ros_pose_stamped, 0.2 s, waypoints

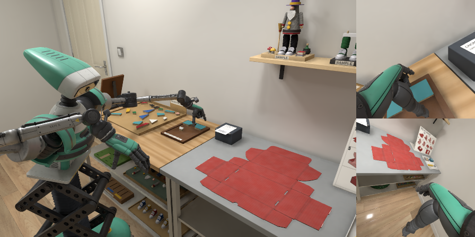R 404 -290 226, 0 0 -100, 100 0 0, 96, tips 15 -12 123, 21 106 124, 4 106 125, -13 107 122, -28 104 102. L 669 471 56, 15 -15 -98, -68 -74 0, 71, tips 15 12 123, 15 -104 124, 7 -44 74, -10 -40 66, -21 -39 60. Base. Camera 624 -1036 725, -6 92 -39, 100 5 -3
right_pose: {position: {x: 0.4038, y: -0.2898, z: 0.2256}, orientation: {x: -0.707, y: -0.707, z: 0.000, w: 0.000}}
right_gripper: {position: 0.0960}
right_thumb: {thumb_x: 0.0149, thumb_y: -0.0120, thumb_z: 0.1231}
right_index: {index_x: 0.0211, index_y: 0.1056, index_z: 0.1242}
right_middle: {middle_x: 0.0039, middle_y: 0.1063, middle_z: 0.1253}
right_ring: {ring_x: -0.0126, ring_y: 0.1067, ring_z: 0.1216}
right_little: {little_x: -0.0282, little_y: 0.1043, little_z: 0.1022}
left_pose: {position: {x: 0.6691, y: 0.4714, z: 0.0559}, orientation: {x: 0.927, y: -0.360, z: 0.098, w: 0.041}}
left_gripper: {position: 0.0712}
left_thumb: {thumb_x: 0.0152, thumb_y: 0.0123, thumb_z: 0.1227}
left_index: {index_x: 0.0151, index_y: -0.1040, index_z: 0.1243}
left_middle: {middle_x: 0.0066, middle_y: -0.0439, middle_z: 0.0740}
left_ring: {ring_x: -0.0098, ring_y: -0.0402, ring_z: 0.0660}
left_little: {little_x: -0.0215, little_y: -0.0390, little_z: 0.0598}
base: {forward: 0.0000, left: 0.0000, turn_left: 0.000}

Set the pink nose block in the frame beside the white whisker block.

left_pose: {position: {x: 0.6520, y: 0.4909, z: 0.0633}, orientation: {x: 0.914, y: -0.396, z: 0.075, w: 0.044}}
left_gripper: {position: 0.0715}
left_thumb: {thumb_x: 0.0152, thumb_y: 0.0124, thumb_z: 0.1227}
left_index: {index_x: 0.0152, index_y: -0.1059, index_z: 0.1235}
left_middle: {middle_x: 0.0066, middle_y: -0.0439, middle_z: 0.0741}
left_ring: {ring_x: -0.0099, ring_y: -0.0403, ring_z: 0.0654}
left_little: {little_x: -0.0214, little_y: -0.0395, little_z: 0.0591}
